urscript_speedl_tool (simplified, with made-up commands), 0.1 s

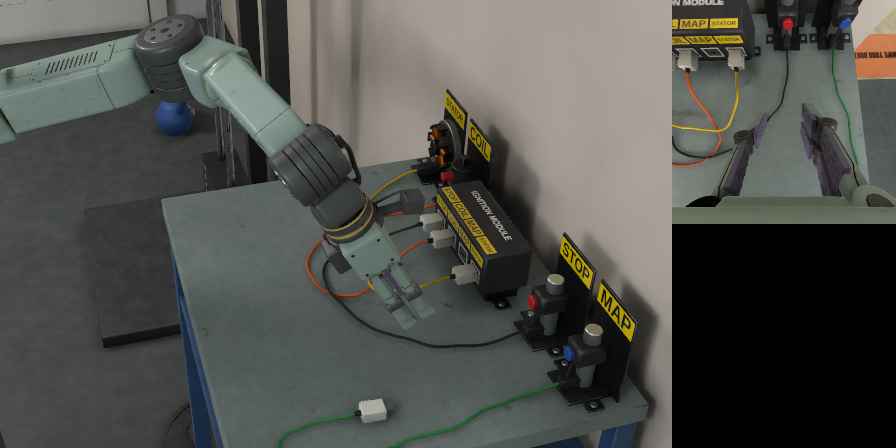R 92 778 908, 48 87 13, 26 0 -97, 44. Camera 883, 0 59 81, 100 0 0

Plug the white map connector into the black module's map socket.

speedl(in_tool([-0.155, 0.168, -0.030, -0.02, 0.10, 0.09]), a=5)
rq_move(161)
